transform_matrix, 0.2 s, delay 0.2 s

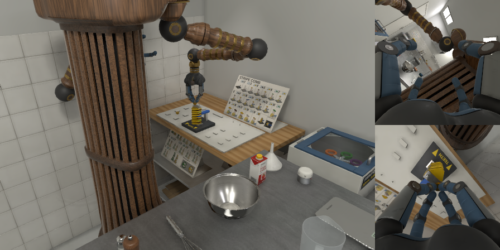R 467 -127 1057, 1 -1 -100, 37 93 0, 14, tips 0 -17 179, 16 0 179, 0 17 179, -17 0 179. L 258 93 1385, -25 -92 30, 38 19 90, 138, tips 0 79 179, 78 0 179, 0 -79 179, -78 0 179. Base. Camera -1031 -998 1714, 76 48 -44, 52 -85 -2
right matrix: -0.930 0.369 0.005 0.467 0.369 0.930 -0.007 -0.127 -0.007 -0.004 -1.000 1.057; gripper: 0.014; thumb: 0.000 -0.017 0.179; index: 0.016 0.000 0.179; middle: 0.000 0.017 0.179; ring: -0.017 0.000 0.179
left matrix: 0.889 0.383 -0.250 0.258 -0.342 0.194 -0.919 0.093 -0.304 0.903 0.303 1.385; gripper: 0.138; thumb: 0.000 0.079 0.179; index: 0.078 0.000 0.179; middle: 0.000 -0.079 0.179; ring: -0.078 0.000 0.179
base: 0.000 0.000 0.000

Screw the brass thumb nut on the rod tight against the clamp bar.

right matrix: -0.898 -0.440 0.002 0.467 -0.440 0.898 -0.003 -0.127 0.000 -0.004 -1.000 1.056
left matrix: 0.889 0.383 -0.250 0.258 -0.342 0.193 -0.919 0.093 -0.304 0.903 0.303 1.385; index: 0.079 0.000 0.179; ring: -0.079 0.000 0.179
